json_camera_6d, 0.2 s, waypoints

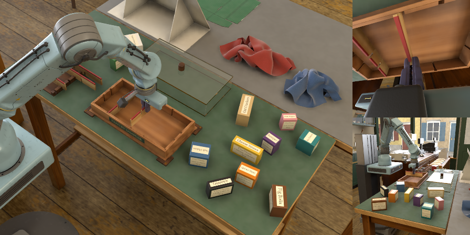R -104 -34 1517, -4 65 76, 79 48 -37, 3. Base. Camera 1219, 3 -64 -76
{"arm": {"position": [-0.104, -0.034, 1.517], "rotation": [0.606, -0.590, 0.533, 0.795, 0.480, -0.371], "gripper": 0.003}, "base": [0.000, 0.000, 0.000]}

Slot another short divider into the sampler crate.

{"arm": {"position": [-0.104, -0.030, 1.519], "rotation": [0.614, -0.584, 0.531, 0.789, 0.485, -0.378], "gripper": 0.000}, "base": [0.000, 0.000, 0.000]}
